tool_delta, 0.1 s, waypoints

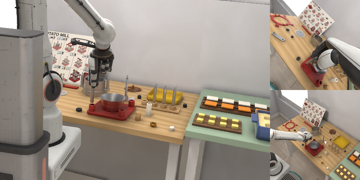R -148 444 1483, -3 100 5, -10 -5 99, 3, tips 22 54 177, 34 81 178, 9 76 178, -15 61 79, -31 60 72. Base. Camera 596, 2 30 95, 100 -8 0

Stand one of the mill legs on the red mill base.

R500500501501499500497t501510497i497490497m500499499r500501500l501499500 B500501500
